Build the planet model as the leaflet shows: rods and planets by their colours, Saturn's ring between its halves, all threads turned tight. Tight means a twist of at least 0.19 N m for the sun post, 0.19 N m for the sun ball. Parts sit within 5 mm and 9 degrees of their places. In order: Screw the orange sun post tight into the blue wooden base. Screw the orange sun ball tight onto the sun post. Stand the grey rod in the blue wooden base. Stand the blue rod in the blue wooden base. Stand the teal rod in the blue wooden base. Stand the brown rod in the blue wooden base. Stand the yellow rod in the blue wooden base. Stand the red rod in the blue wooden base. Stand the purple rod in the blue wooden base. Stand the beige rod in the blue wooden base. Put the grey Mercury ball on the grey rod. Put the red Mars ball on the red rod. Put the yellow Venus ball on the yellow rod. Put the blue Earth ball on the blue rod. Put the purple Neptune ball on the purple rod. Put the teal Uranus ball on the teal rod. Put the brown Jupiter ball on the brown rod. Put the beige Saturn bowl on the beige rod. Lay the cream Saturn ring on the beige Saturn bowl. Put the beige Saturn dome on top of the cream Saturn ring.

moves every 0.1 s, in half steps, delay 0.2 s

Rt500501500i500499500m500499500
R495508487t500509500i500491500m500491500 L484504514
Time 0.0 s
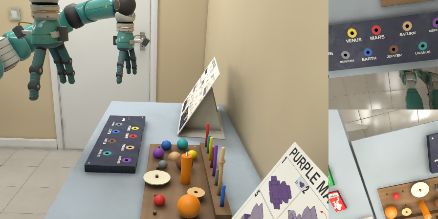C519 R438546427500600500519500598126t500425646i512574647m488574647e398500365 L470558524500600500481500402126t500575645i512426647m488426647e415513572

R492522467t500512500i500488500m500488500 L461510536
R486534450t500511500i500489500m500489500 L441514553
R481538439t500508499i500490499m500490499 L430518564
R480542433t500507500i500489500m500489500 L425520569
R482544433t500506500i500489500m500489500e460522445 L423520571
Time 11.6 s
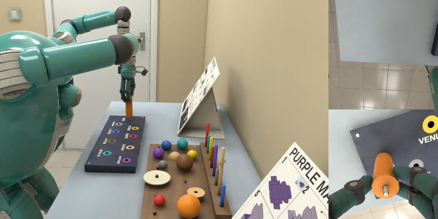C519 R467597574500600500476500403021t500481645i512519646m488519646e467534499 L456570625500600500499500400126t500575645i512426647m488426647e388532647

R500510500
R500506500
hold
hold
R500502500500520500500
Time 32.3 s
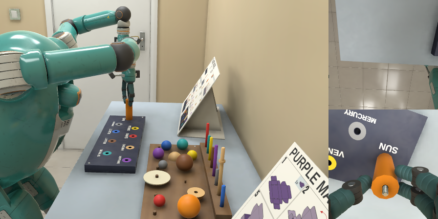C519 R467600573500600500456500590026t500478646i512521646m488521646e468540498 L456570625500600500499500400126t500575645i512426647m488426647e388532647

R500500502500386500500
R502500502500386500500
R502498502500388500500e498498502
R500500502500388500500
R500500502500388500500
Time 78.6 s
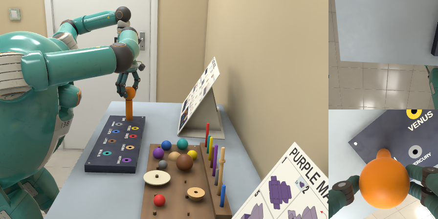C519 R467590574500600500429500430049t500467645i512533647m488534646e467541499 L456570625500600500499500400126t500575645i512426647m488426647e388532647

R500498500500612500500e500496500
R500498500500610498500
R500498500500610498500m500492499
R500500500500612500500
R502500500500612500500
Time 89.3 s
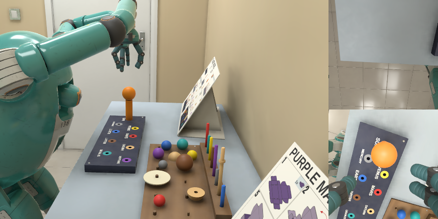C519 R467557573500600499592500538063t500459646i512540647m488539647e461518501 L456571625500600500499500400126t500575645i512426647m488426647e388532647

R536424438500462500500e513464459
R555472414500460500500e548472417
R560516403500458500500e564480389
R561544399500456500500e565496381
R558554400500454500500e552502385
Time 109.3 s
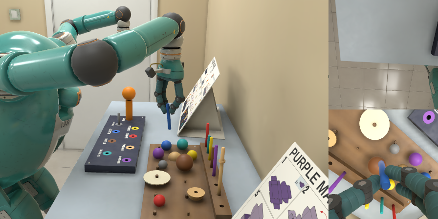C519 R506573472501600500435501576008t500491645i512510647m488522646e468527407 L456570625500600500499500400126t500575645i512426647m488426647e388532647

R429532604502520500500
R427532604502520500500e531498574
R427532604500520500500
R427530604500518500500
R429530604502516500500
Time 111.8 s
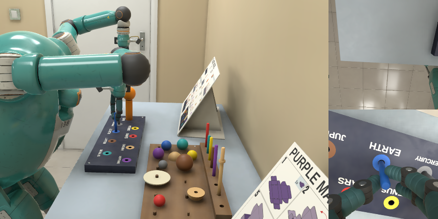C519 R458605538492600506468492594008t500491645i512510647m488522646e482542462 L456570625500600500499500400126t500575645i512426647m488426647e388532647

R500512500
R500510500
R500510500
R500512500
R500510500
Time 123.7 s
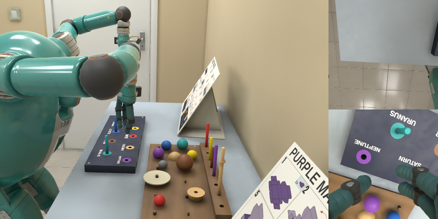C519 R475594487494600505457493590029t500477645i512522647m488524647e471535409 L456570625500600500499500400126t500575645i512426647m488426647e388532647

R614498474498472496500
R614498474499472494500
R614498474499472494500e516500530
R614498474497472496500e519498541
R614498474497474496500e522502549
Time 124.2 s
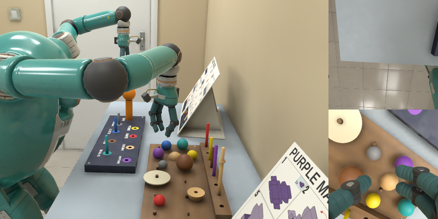C519 R507593480496600503437495577028t500477645i512522646m488522647e473537412 L456570625500600500499500400126t500575645i512426647m488426647e388532647

R608504475498478496500e524506553
R599510478498482496500
R579514483498486496500
R552518490498492498500
R525514495498496498500
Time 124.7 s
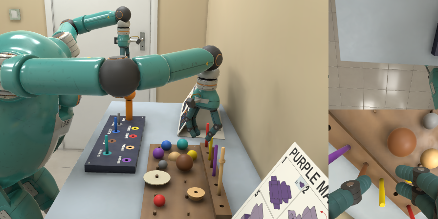C519 R536594472498600501422498562028t500477645i512522646m488522647e478538425 L456570625500600500499500400126t500575645i512426647m488426647e388532647

R508506499
hold
R500500502
hold
hold
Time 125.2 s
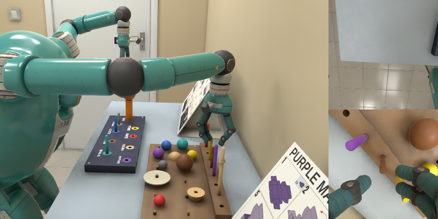C519 R543597471499600500419499559028t500477645i512522646m488522647e480540431 L456570625500600500499500400126t500575645i512426647m488426647e388532647

R502520500
R502540500500500498500
R502550500
R500542500
R500524502
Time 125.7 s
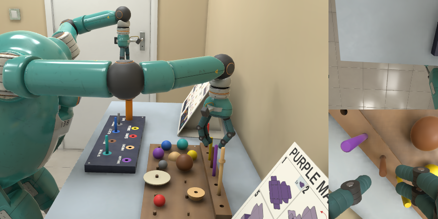C519 R544602471500600500419500559028t500477645i512522646m488522647e480544431 L456570625500600500499500400126t500575645i512426647m488426647e388532647

R500508500
R500500500
hold
Rt500506501i500496501
Rt500504502
Rt500504502i500496501
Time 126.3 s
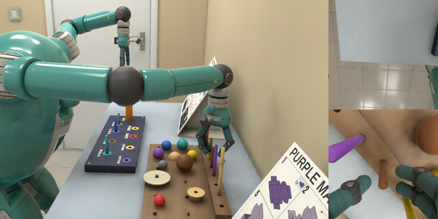C519 R543607471500600500419500559028t500477645i512522646m488522647e480545431 L456570625500600500499500400126t500575645i512426647m488426647e388532647

Rt500506500i500495500
Rt500508499i500494500
Rt500509499i500494500
Rt500506499i500494499
Ri500493498
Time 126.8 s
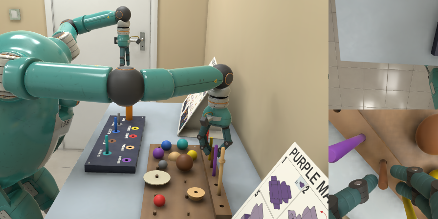C519 R543607471500600500419500559015t500486646i512515647m488522647e480545431 L456570625500600500499500400126t500575645i512426647m488426647e388532647

Ri500493498
Rt500502499i500493498
Rt500503499i500493498
Rt500505498i500493498
Rt500506498i500492497
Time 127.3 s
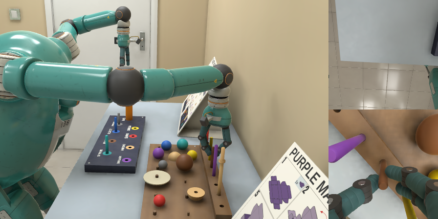C519 R544606471500600500419500559010t500489646i512510647m488522647e480545431 L456570625500600500499500400126t500575645i512426647m488426647e388532647

R500498500t500507497i500491497
R500488500t500508497i500491496
R500474500
R500456500
R496444502
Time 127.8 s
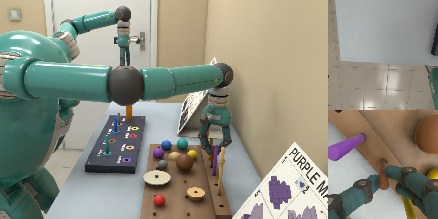C519 R544605471500600500419500559008t500491646i512510647m488522647e480545431 L456570625500600500499500400126t500575645i512426647m488426647e388532647

R472440515500504500500e490462481
R444448529500510500500
R416466544500516500500
R395486556500520500500
R386500563500522500500e489490474
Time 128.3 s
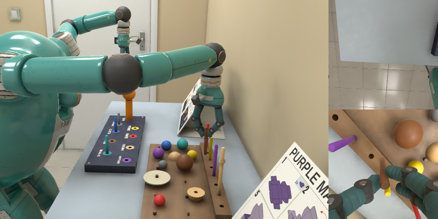C519 R535591475501600500422501563008t500491646i512510647m488522647e479537427 L456570625500600500499500400126t500575645i512426647m488426647e388532647

R384508562500524500500
R384510562502528502500
R383510564502528502500
R383510564502528500500e508494521
R383510564500528500500e512490536
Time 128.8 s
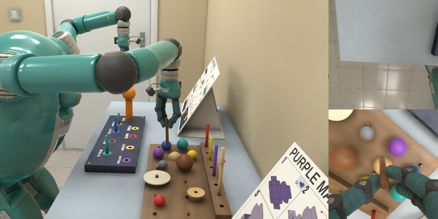C519 R501592493501600500440501580008t500491645i512510647m488522647e477535422 L456570625500600500499500400126t500575645i512426647m488426647e388532647

R383508564500528502500e515490546
R385508565502526502500
R390512561502524502500
R397516556502520502500
R420522545500514500500
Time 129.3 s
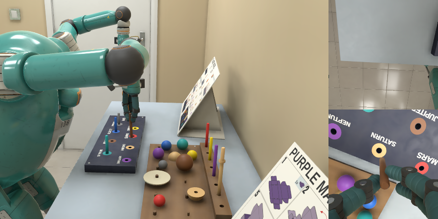C519 R473594508501600500459500591008t500491645i512510647m488522647e480533432 L456570625500600500499500400126t500575645i512426647m488426647e388532647

R446524530500508500500
R472516515
hold
R500502500
hold
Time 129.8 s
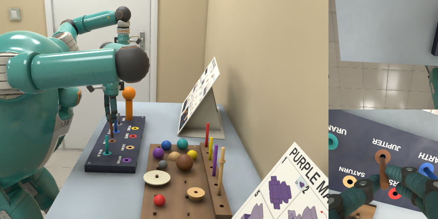C519 R457598517501600500467501594008t500491645i512510647m488522647e482535446 L456570625500600500499500400126t500575645i512426647m488426647e388532647

hold
hold
R502502498502502502500
R504506497503502504500
R504508497505500505500
R504510498505498505500
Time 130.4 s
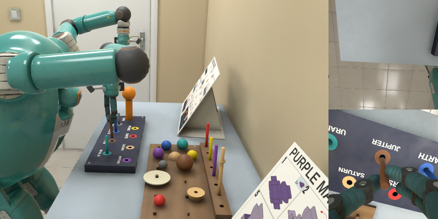C519 R457599516500600501468499595008t500491645i512510647m488522647e482536445 L456570625500600500499500400126t500575645i512426647m488426647e388532647

R502512498
R502512500
R500510500
R500510500
R500512500
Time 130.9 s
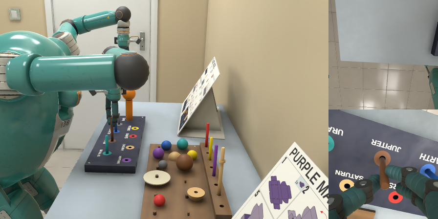C519 R458602516497600504467495594008t500491645i512510647m488522647e482539442 L456570625500600500499500400126t500575645i512426647m488426647e388532647

R500512500
R500512500
R500512500
R500512500
R500512500
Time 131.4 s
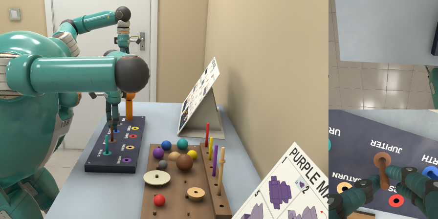C519 R458605516497600504467496594008t500491645i512510647m488522647e482541443 L456570625500600500499500400126t500575645i512426647m488426647e388532647

R500508500
hold
hold
Rt500499500i500497499
Rt500499500i500499500
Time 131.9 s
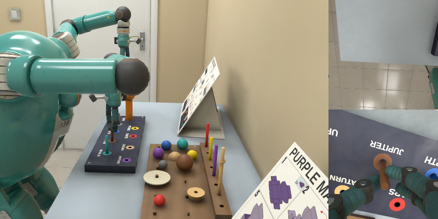C519 R458607516497600504467496594008t500491645i512510647m488522647e483542443 L456570625500600500499500400126t500575645i512426647m488426647e388532647

Ri500501500m500501500
R500498500t500499500i500502500m500503500
R500488500t500498500i500503500m500504500
R500474500t500496500i500504500m500505500
R500456500t500488500i500510500m500507500
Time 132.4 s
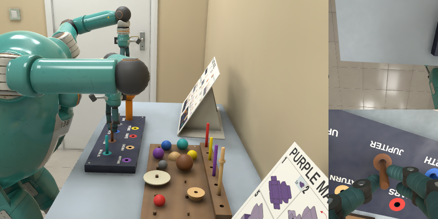C519 R458607516497600504467496594012t500489646i512512647m488524647e483542443 L456570625500600500499500400126t500575645i512426647m488426647e388532647

R504446497m500504500
R530450487m500499500
R561462475500498500500m500496500e491476461
R591476465498496500500m500494500e490486450
R608488457498494500500m500494500e490500452
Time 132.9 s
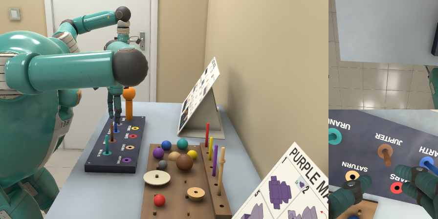C519 R462595514497600504467496594031t500477646i512522647m488529647e482536440 L456570625500600500499500400126t500575645i512426647m488426647e388532647

R612494453498494500500e489502454
R614496455498494498500
R614496455498492498500
R614496455498492498500
R614496453498492498500
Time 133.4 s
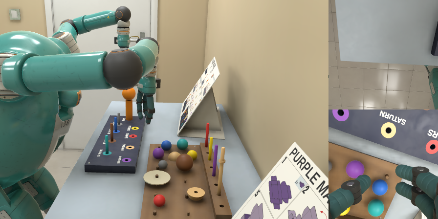C519 R492592503498600502462497592028t500477646i512522647m488522647e479535429 L456570625500600500499500400126t500575645i512426647m488426647e388532647

R612496455498492498500
R614496457498492498500e506498519
R612496457498492498500e509496529
R608500459498492498500e509500539
R599506462
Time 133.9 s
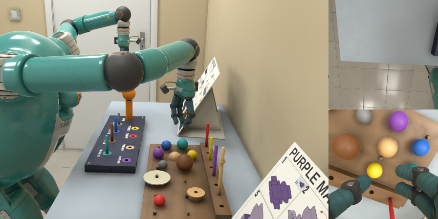C519 R523591491498600501455498589028t500477646i512522647m488522647e479536429 L456570625500600500499500400126t500575645i512426647m488426647e388532647

R578514471498496496500
R553520480
R527514491
hold
hold
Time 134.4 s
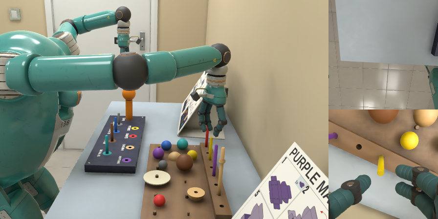C519 R543594483499600500452500588028t500477646i512522647m488522647e482538440 L456570625500600500499500400126t500575645i512426647m488426647e388532647

R500500502500500500500
R500500500
hold
R500502500
R502520502
R502538502
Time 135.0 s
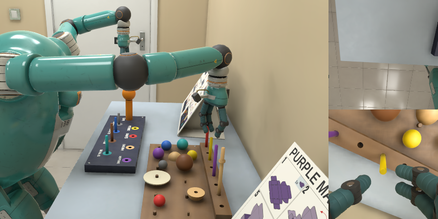C519 R544594483500600500452500588028t500477646i512522647m488522647e482539441 L456570625500600500499500400126t500575645i512426647m488426647e388532647

R502546500
R502540500500498498500
R500526500
hold
hold
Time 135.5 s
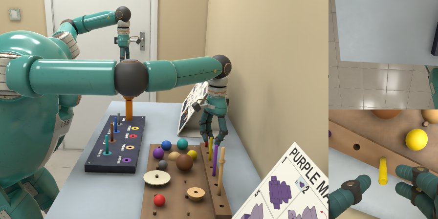C519 R544604483500600500451500587028t500477646i512522647m488522647e482544440 L456570625500600500499500400126t500575645i512426647m488426647e388532647

Rt500507500i500494500
Rt500506501i500495500
Rt500506501i500495500
Rt500507500i500494500
Rt500508499i500494500
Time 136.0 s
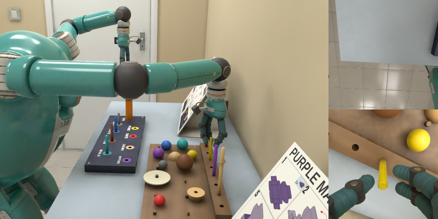C519 R544604483500600500451500587021t500482646i512518647m488522647e482544440 L456570625500600500499500400126t500575645i512426647m488426647e388532647

Rt500507499i500494499
Ri500493499
Ri500493498
Rt500502499i500493498
Rt500504499i500492498
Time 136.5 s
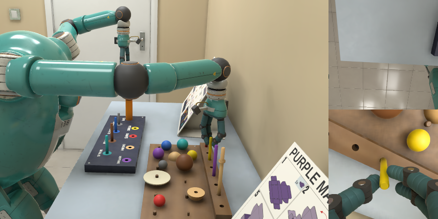C519 R544604483500600500451500587010t500489646i512512647m488522647e482544440 L456570625500600500499500400126t500575645i512426647m488426647e388532647

Rt500505498i500492497
Rt500507497i500491496
R500498500t500508496i500491496
R500488500t500508496
R500472500
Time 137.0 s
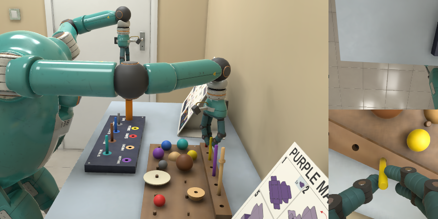C519 R544604483500600500451500587008t500490646i512509647m488522647e482544440 L456570625500600500499500400126t500575645i512426647m488426647e388532647

R500456500
R496446503
R475452523500502500500e497468494
R452466549500504500500
R429482570500508500500
